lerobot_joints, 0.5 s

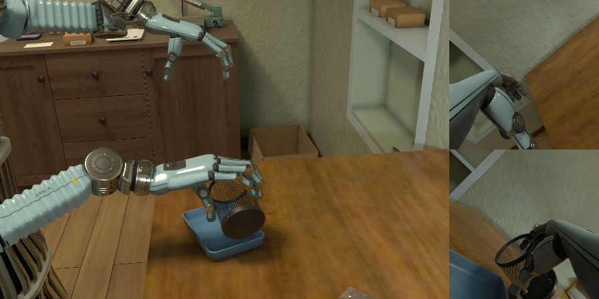R joints 16 41 -22 111 -11 -41 50, 609 -212 102, 46 -5 -89, 89 10 45, 81, tips 16 40 128, 24 138 127, 6 138 127, -11 139 123, -28 135 107. L joints 68 50 -42 123 39 -98 69, 557 80 265, 0 0 -100, -100 0 0, 108, tips 16 -23 126, 25 -155 127, 6 -155 127, -11 -156 122, -28 -156 103. Torso joints 361. Camera 574 -1031 605, 3 90 -43, 100 -6 -5
{"right_j1.pos": 15.8, "right_j2.pos": 41.4, "right_j3.pos": -22.1, "right_j4.pos": 111.1, "right_j5.pos": -10.8, "right_j6.pos": -40.8, "right_j7.pos": 49.7, "right_grip.pos": 75, "right_thumb_x.pos": 16.3, "right_thumb_y.pos": 40.2, "right_thumb_z.pos": 128.2, "right_index_x.pos": 24.3, "right_index_y.pos": 137.5, "right_index_z.pos": 127.2, "right_middle_x.pos": 6.3, "right_middle_y.pos": 138.3, "right_middle_z.pos": 127.4, "right_ring_x.pos": -11.5, "right_ring_y.pos": 139.3, "right_ring_z.pos": 122.7, "right_little_x.pos": -27.6, "right_little_y.pos": 134.6, "right_little_z.pos": 106.6, "left_j1.pos": 67.5, "left_j2.pos": 49.7, "left_j3.pos": -42.4, "left_j4.pos": 122.8, "left_j5.pos": 39.3, "left_j6.pos": -98.1, "left_j7.pos": 68.6, "left_grip.pos": 100, "left_thumb_x.pos": 16.2, "left_thumb_y.pos": -22.9, "left_thumb_z.pos": 126.4, "left_index_x.pos": 24.9, "left_index_y.pos": -155.2, "left_index_z.pos": 127.3, "left_middle_x.pos": 6.5, "left_middle_y.pos": -155.2, "left_middle_z.pos": 127.3, "left_ring_x.pos": -11.3, "left_ring_y.pos": -155.9, "left_ring_z.pos": 122.4, "left_little_x.pos": -27.9, "left_little_y.pos": -155.7, "left_little_z.pos": 103.1, "t1.pos": 360.6}

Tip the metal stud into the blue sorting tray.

{"right_j1.pos": 14.1, "right_j2.pos": 42.7, "right_j3.pos": -24.0, "right_j4.pos": 111.3, "right_j5.pos": -14.9, "right_j6.pos": -39.8, "right_j7.pos": 46.4, "right_grip.pos": 62, "right_thumb_x.pos": 16.2, "right_thumb_y.pos": 49.3, "right_thumb_z.pos": 129.1, "right_index_x.pos": 23.7, "right_index_y.pos": 126.7, "right_index_z.pos": 128.2, "right_middle_x.pos": 6.3, "right_middle_y.pos": 130.8, "right_middle_z.pos": 127.4, "right_ring_x.pos": -11.3, "right_ring_y.pos": 136.6, "right_ring_z.pos": 123.1, "right_little_x.pos": -27.6, "right_little_y.pos": 134.7, "right_little_z.pos": 106.6, "left_j1.pos": 67.5, "left_j2.pos": 49.7, "left_j3.pos": -42.5, "left_j4.pos": 122.8, "left_j5.pos": 39.2, "left_j6.pos": -98.1, "left_j7.pos": 68.6, "left_grip.pos": 100, "left_thumb_x.pos": 16.2, "left_thumb_y.pos": -22.9, "left_thumb_z.pos": 126.4, "left_index_x.pos": 24.9, "left_index_y.pos": -155.2, "left_index_z.pos": 127.3, "left_middle_x.pos": 6.5, "left_middle_y.pos": -155.2, "left_middle_z.pos": 127.3, "left_ring_x.pos": -11.3, "left_ring_y.pos": -155.9, "left_ring_z.pos": 122.4, "left_little_x.pos": -27.9, "left_little_y.pos": -155.7, "left_little_z.pos": 103.1, "t1.pos": 360.5}
